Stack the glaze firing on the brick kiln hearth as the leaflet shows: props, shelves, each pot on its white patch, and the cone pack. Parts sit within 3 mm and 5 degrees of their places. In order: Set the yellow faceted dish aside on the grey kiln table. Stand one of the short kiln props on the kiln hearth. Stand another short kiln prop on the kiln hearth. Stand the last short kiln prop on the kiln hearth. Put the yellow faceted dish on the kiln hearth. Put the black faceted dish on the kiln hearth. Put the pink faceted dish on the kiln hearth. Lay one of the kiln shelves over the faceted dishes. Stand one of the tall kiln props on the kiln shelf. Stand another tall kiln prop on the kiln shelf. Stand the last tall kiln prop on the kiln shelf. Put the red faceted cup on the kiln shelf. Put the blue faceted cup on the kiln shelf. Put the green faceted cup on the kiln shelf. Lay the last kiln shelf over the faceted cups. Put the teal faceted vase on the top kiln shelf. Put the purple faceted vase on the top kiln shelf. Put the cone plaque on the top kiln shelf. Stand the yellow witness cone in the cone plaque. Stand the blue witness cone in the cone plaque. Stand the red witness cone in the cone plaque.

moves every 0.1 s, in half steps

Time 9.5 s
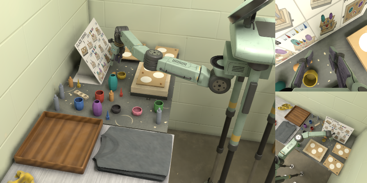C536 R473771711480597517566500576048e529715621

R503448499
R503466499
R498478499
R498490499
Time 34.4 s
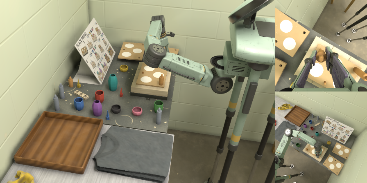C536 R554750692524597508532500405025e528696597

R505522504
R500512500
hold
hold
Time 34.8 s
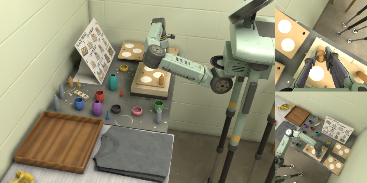C536 R554753692524597508532500405025e528698598

hold
R501508498
R501518498
R500528500499500502500
R500532500
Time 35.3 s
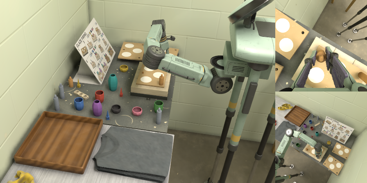C536 R554757692524597508532500405025e527699598

R500528500
R500524500
R500516500
R500510500
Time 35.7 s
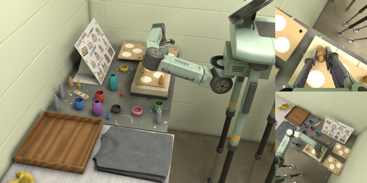C536 R554762692524597508532500405025e526701598

hold
hold
R500502500500500500523
hold
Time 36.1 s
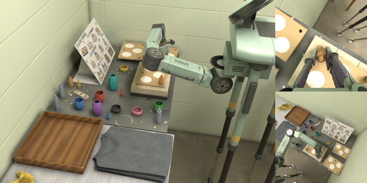C536 R554762692524597508532500405026e526702598

hold
hold
hold
hold
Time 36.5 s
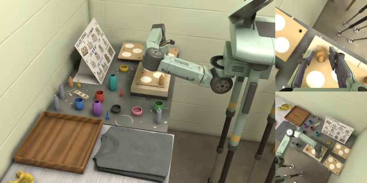C536 R554762692524597508532500405048e526702598

R500492500
R500480500
R500460500
R500440500
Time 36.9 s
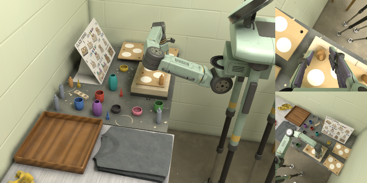C536 R554758692524597508532500405049e527700598

R488438491
R472446477500498500500
R448464457501494498500
R427476439501488496500
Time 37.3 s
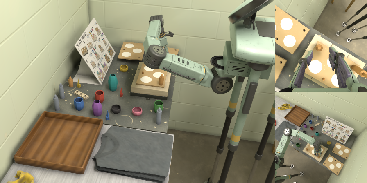C536 R549747687524597509534500406048e528696592

R410484426502478494500
R403490422503466492500e507504407
R401492421503456492500
R403492422505446491500
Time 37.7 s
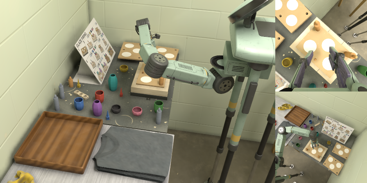C536 R529744671525595517555500417048e529697572

R404490424508442490500
R402488424510440491500
R402488425509438493500
R402488425511438493500
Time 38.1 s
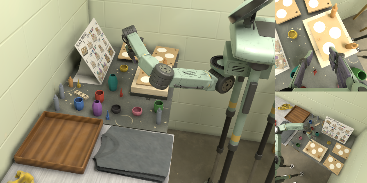C536 R511742657522592532583500444048e535699554

R401488427512438496500
R398486429512438496500
R396488436511438498500e528494459
R387492443513436500500e522494470
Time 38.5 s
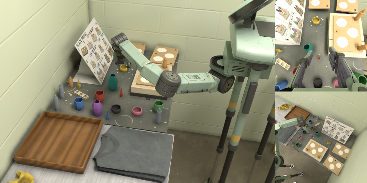C536 R486739640504588548600499492048e541700542

R382496463514438503500e511496487
R378504483514438503500
R371510502513436505500
R375514520512438509500
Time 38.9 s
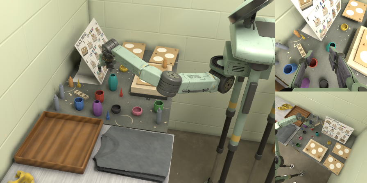C536 R460739634479582553593499538048e541700543

R380518537509438510500
R386522550509438510500
R387524559508438512500
R390526562508442514500
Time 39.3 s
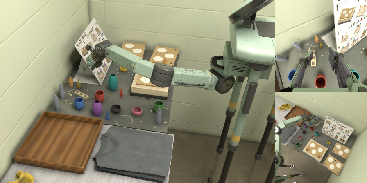C536 R435744643453577543567499575048e533697559

R393526565506450513500
R395528566505458510500
R408528558504470508500
R427524548502482507500
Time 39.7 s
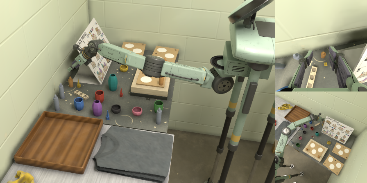C536 R413750655437572529541499591049e526703586

R453532534498490506500
R477546521499494504500
R491548512
R498536506
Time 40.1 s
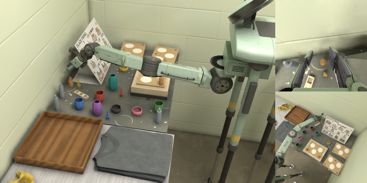C536 R406758659434571525536499593049e524712597

R500520504
hold
hold
R500500500
hold
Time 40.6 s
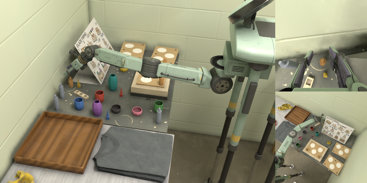C536 R406761659434571526536500593049e524713597

hold
R501510503
R505520504
R508538507
R510552508
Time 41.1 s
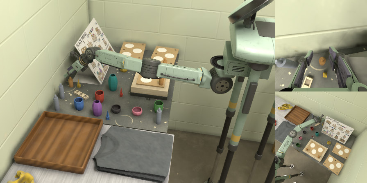C536 R407765660434571526536500593049e524714597

R509560505
R504558501
R500544500
R500536500
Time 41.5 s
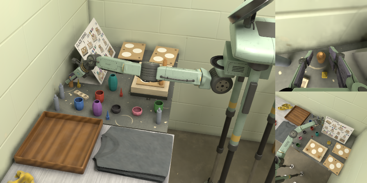C536 R408777661434571526536500593048e523719597

R500524500
R500514500
R500508500
R500502500
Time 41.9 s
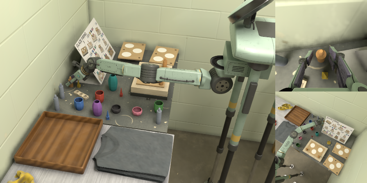C536 R408780661434571526536500593049e523721597

hold
hold
R500500500500500500472
hold
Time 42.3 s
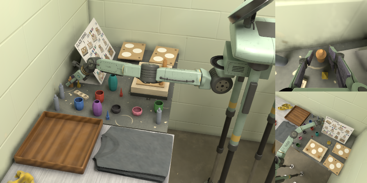C536 R408780661434571526536500593044e523721597

hold
hold
hold
hold
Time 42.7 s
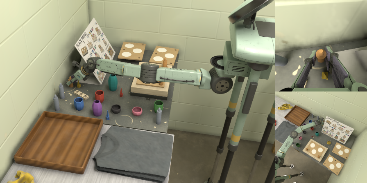C536 R408780661434571526536500593025e523721597

hold
R500500500500500500492
R500498500
R500488500
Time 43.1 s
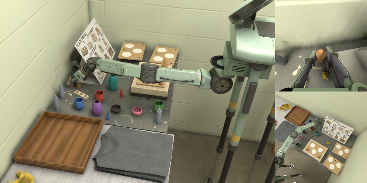C536 R408780661434571526536500593025e523721597

R500474500
R503450499500500500504
R507430498
R528420489
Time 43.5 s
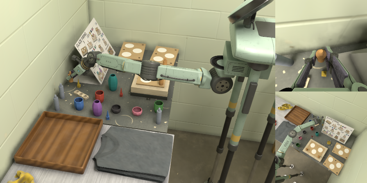C536 R408771661434571526536500593025e523716595

R554424481500502500500
R577430471500504500500e525402413
R592436464499508497500e534412402
R601440458500510496500e535450387
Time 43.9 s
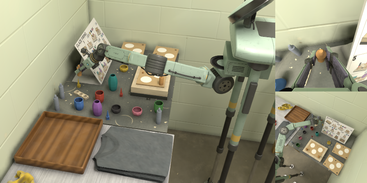C536 R426754654435570528539500592025e528697578

R603438459501514498500e533488376
R602440465501516498500e535510383
R606442473501516498500e534520397
R612448486501516498500e537506418
